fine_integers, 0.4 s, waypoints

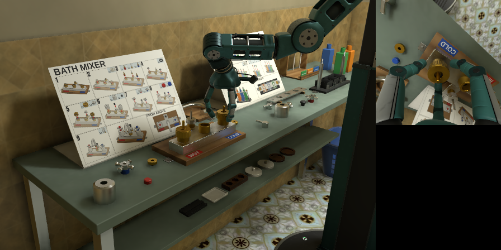R 330 -360 86, 0 0 -100, 99 11 0, 57, tips 0 -38 156, 32 18 155, -31 18 156. Base. Camera 1261 372 526, -67 -64 -38, -70 72 1
33039,-35982,8649,-20927,-23364,-25,5691,0,-3782,15585,3176,1834,15550,-3097,1788,15572,0,0,0

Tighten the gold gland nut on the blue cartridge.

33070,-36007,8621,-20884,-23395,-54,14780,0,-8422,15265,7268,4237,15198,-7316,4208,15224,-7,0,-2
